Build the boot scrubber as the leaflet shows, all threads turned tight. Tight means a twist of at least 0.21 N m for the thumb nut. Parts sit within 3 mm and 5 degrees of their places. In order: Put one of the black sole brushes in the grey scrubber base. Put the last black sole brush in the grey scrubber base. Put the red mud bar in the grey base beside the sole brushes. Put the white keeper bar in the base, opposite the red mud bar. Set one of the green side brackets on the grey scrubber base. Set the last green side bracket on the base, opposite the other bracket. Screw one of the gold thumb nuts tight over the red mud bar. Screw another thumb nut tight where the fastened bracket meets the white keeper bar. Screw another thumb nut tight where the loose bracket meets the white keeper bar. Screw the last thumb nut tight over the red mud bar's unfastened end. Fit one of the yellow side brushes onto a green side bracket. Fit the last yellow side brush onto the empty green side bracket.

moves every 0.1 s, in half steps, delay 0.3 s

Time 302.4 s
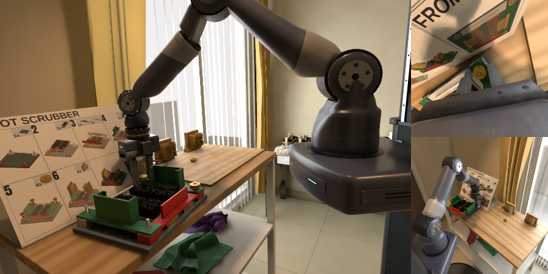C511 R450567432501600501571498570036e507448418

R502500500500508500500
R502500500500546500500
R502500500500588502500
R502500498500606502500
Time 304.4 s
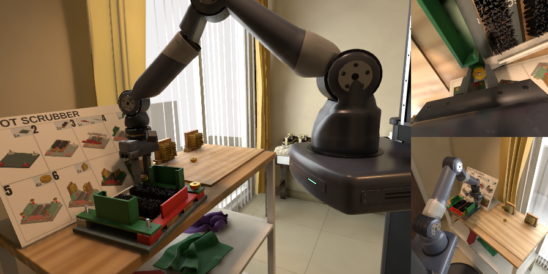C511 R449567432500600500436501423028e507448419

R502500500500612502500
R502500500500612502500
R502500500499614504500
R502500500499612504500
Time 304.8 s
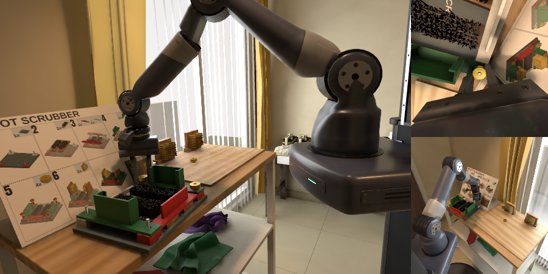C511 R449567432501600501400501497028e507448419

R502500500500612502500
R502500500500612502500
R502500500500604502510
R502500500502568502508
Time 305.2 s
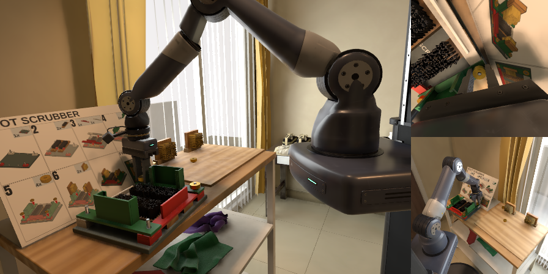C511 R449567432500600501438500578028e507448419

R502498500502528500500
hold
hold
hold
